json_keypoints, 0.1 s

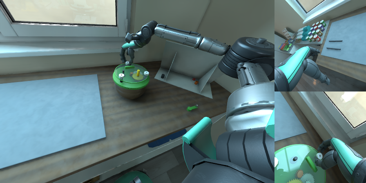R 619 -329 157, 3 1 -100, 97 22 3, 31, tips 15 24 124, 24 70 125, 7 70 125, -10 40 66, -21 39 59. L 389 428 213, 0 0 -100, -86 -51 0, 96, tips 15 12 123, 21 -106 124, 4 -106 125, -13 -107 122, -28 -104 102. Base. Head -35 35. Camera 161 -50 448, 54 -47 -70, -56 -82 12
{"right": {"points": [616.2, -329.7, 276.6, 594.7, -334.2, 156.0, 643.9, -323.0, 157.4], "thumb": [14.5, 24.3, 124.0], "index": [23.6, 69.8, 125.4], "middle": [6.7, 69.7, 125.2], "ring": [-9.9, 40.1, 66.1], "little": [-21.3, 39.0, 59.4]}, "left": {"points": [388.8, 428.8, 332.6, 338.7, 399.0, 212.7, 438.8, 457.6, 212.4], "thumb": [15.1, 12.0, 123.1], "index": [21.1, -105.7, 124.2], "middle": [4.0, -106.2, 125.3], "ring": [-12.5, -106.9, 121.5], "little": [-28.1, -104.4, 102.2]}, "base": [0.0, 0.0, 0.000], "head": [-0.605, 0.610]}

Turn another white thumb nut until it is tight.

{"right": {"points": [616.4, -332.3, 272.2, 595.5, -336.4, 151.5, 644.2, -323.2, 153.1], "thumb": [14.4, 23.6, 123.9], "middle": [6.7, 69.8, 125.1], "ring": [-9.9, 40.1, 66.2], "little": [-21.0, 39.0, 59.5]}, "left": {"points": [388.9, 429.0, 332.2, 338.8, 399.2, 212.3, 438.9, 457.8, 212.0]}}
